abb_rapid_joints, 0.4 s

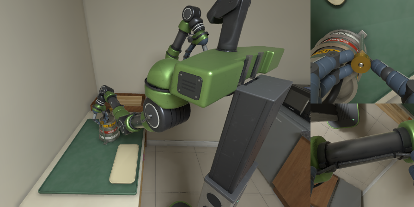R joints -5 80 126 -4 114 3, 276 -197 1513, 0 0 -100, 100 0 0, 126, tips 0 -75 146, 12 74 147, -12 74 147. L joints -6 46 61 -41 -104 -99, 720 218 1042, 0 -1 -100, 8 100 -1, 23, tips 0 20 145, 12 -20 147, -12 -20 147. Torso joints 699. Base. Camera -204 534 1697, 65 -59 -48, -66 -75 3
T_ROB_R: MoveAbsJ [-5.2,79.9,125.8,-3.7,114.5,2.5], vmax, fine, tool0;
T_ROB_R: g_MoveTo 126.1;
T_ROB_R: Set_thumb [0.0,-74.9,145.6];
T_ROB_R: Set_index [11.5,73.7,146.7];
T_ROB_R: Set_middle [-11.5,73.7,146.7];
T_ROB_L: MoveAbsJ [-6.4,45.8,60.8,-40.7,-103.8,-99.2], vmax, fine, tool0;
T_ROB_L: g_MoveTo 23.2;
T_ROB_L: Set_thumb [0.0,20.2,145.3];
T_ROB_L: Set_index [11.5,-19.9,146.9];
T_ROB_L: Set_middle [-11.5,-20.2,146.5];
Set_torso [699.0];
Set_base [0.0,0.0,0.0];

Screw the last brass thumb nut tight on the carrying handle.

T_ROB_R: Set_index [11.5,73.6,146.8];
T_ROB_L: MoveAbsJ [-6.3,48.3,56.1,-41.5,-108.2,-90.6], vmax, fine, tool0;
T_ROB_L: g_MoveTo 22.3;
T_ROB_L: Set_thumb [0.0,19.3,145.1];
T_ROB_L: Set_index [11.5,-20.1,146.8];
T_ROB_L: Set_middle [-11.5,-19.3,146.3];
Set_base [0.1,-0.1,0.0];
